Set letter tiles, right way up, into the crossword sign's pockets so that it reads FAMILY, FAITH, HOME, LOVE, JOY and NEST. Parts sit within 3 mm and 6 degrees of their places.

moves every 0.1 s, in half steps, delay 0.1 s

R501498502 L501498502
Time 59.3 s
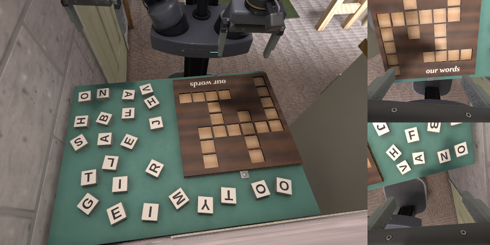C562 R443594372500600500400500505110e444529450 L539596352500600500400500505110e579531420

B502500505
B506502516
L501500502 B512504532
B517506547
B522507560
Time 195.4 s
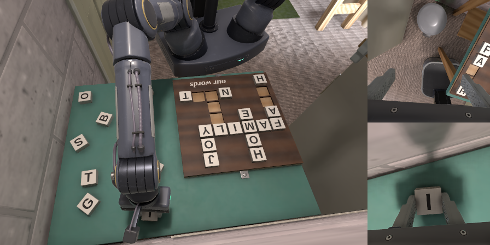C562 R478651260498598479400500506041e472567346 L627596353500600500408500462110e613533431

R504456505499500498500e494488508
R514444514
R526444528500498500500
R553452552
R574466574502496499500
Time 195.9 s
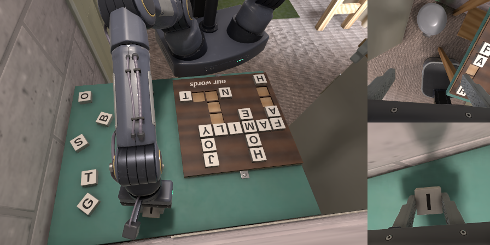C562 R482640263499598479400500505041e473558352 L626596353500600500408500462110e613533431

R587480587502496499500
R590490587500496500500
R590498587500494500500
R591500588
R591498588502496499500
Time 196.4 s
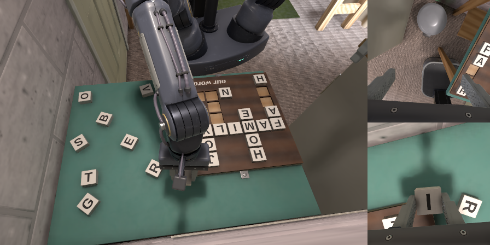C562 R505637285500598479400500501041e478544363 L627596354500600500408500462110e613533431

R592498590502494499500
R589498590501494502500
R589498590501496502500e527482520
R590498587500496500500
R590498587500494500500
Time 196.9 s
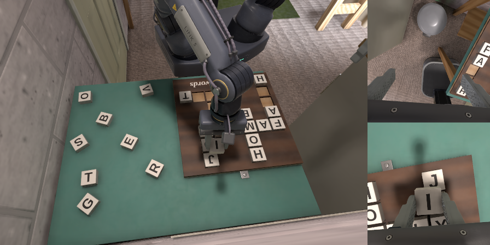C562 R530637308500598479400500497041e485538370 L627596354500600500408500462110e613533431

R590498587
R592500590502496499500
R591500588502494499500
R591500588
R591500588500496500500
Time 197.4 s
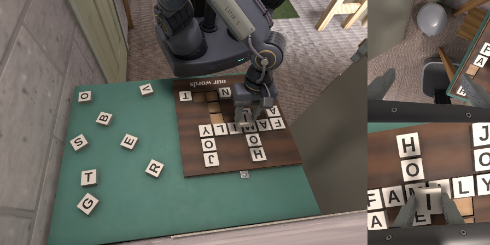C562 R554637330502598479400500492041e497536374 L627596354500600500408500462110e613533431

R587502587500496500500
R583508582499494498500
R569516568e555512501
R545524546502498499500e543514496
R524530527502498499500e533514493
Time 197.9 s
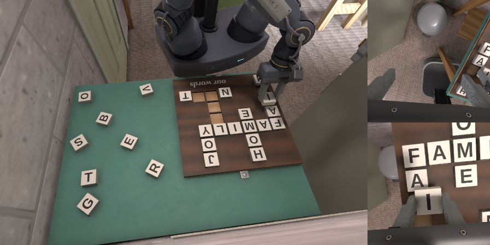C562 R575640350502598479401500489041e512537376 L627596354500600500408500462110e613533431

R509530511
R501526504
R498514501
hold
hold
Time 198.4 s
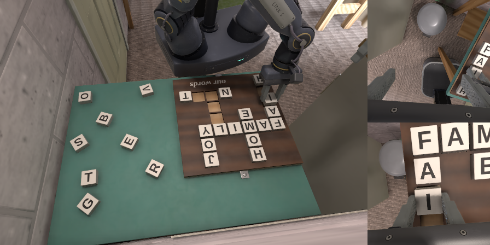C562 R577646352503598479401500488041e515539375 L627596354500600500408500462110e613533431

hold
hold
R497498500
hold
R496500501
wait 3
R498500501
R500506500
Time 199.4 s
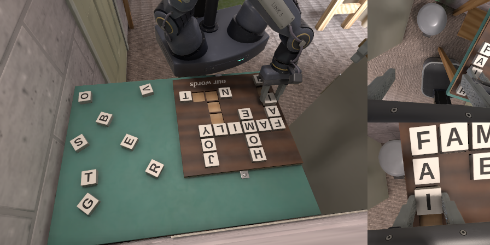C562 R577646352503598479401501488041e515539375 L627596354500600500408500462110e613533431

R500512500
R498514501
hold
hold
hold
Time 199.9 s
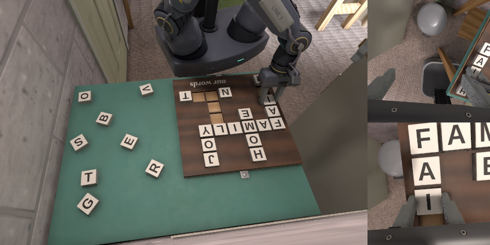C562 R577649352503598479401501488041e517540374 L627596354500600500408500462110e613533431

R498500501500500500512
hold
hold
hold
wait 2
R498480501
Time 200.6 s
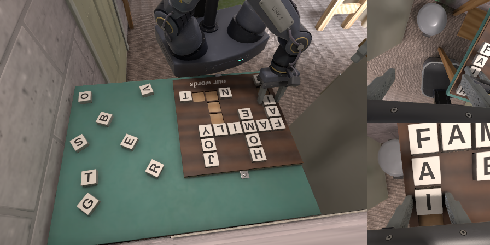C562 R577649352503598479401500488053e517540374 L627596354500600500408500462110e613533431

R494464499
R482458497500504500500
R461466491500508500500
R429474483500512500500
R399482475500518500500
